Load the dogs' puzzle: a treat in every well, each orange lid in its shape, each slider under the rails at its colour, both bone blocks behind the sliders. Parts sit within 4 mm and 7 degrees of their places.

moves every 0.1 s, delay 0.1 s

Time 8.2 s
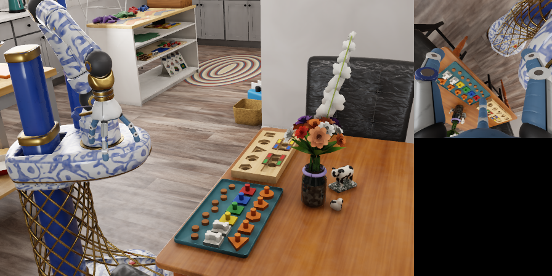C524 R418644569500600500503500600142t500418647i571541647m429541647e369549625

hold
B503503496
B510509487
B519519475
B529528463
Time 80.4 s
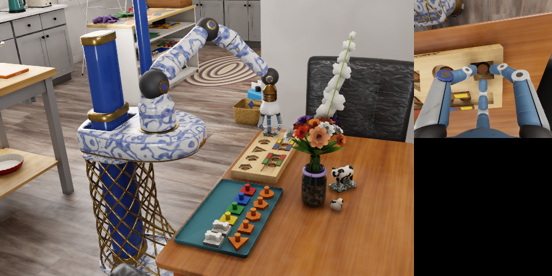C524 R559706717500600500588500548030t500477646i521512646m481511646e495591721

hold
hold
R498492494
R496484486t500502500i498499500m502499500
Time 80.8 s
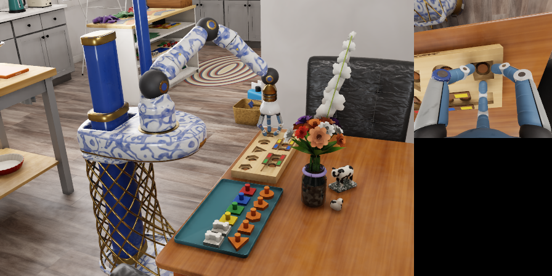C524 R559706717500600500588500548035t500474646i522513646m478513646e495591721

R491482468t500502499i497498499m503498499
R487487451t500508497i489494496m510494496
R484492441500501501500t500501500i499499500m501499500e504479475
R483495438t500506498i493496497m507496497e506483474
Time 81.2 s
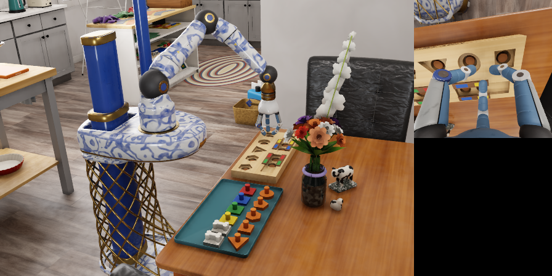C524 R554699699500600501588499547022t500480645i516509644m484509644e496581712

R482497436499501500500t500498502i504502502m496502502e508485471
R482499437499501500500t500501500i498499500m502499500e509487469
R483500437t500497502i504502503m496502503e511490467
R483500437500501500500e511492465
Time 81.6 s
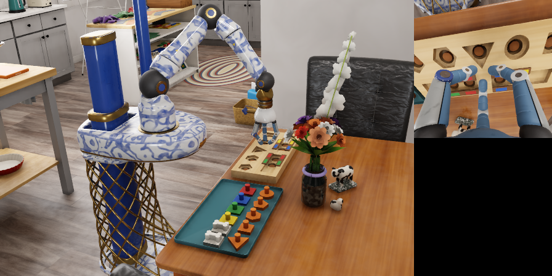C524 R548698675501600500589499546023t500479646i517510645m483510645e498576702

R483500436i503502501
R483499436499502500500
R483499436
R483500436e509501462
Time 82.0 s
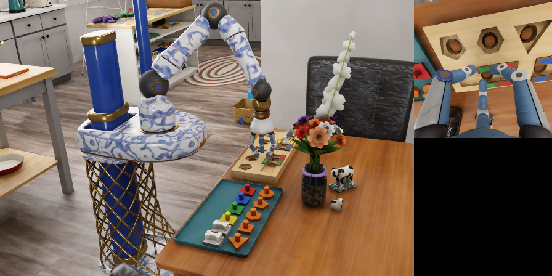C524 R540698645501600500590499545028t500478647i519511647m481511647e504572682

R483500437500501501500e509504462
R483500437e508505461
R483500437499501500500e506506460
R482500436499502500500e504508459
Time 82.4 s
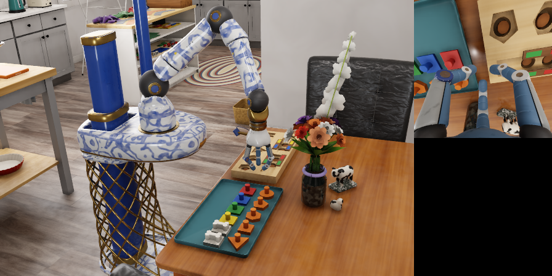C524 R535698622500600501590500544028t500478647i520511647m481511647e507573670

R483500436e503510459
R483499437e502512459
R483500437499501499500e500513459
R482500437e499516459
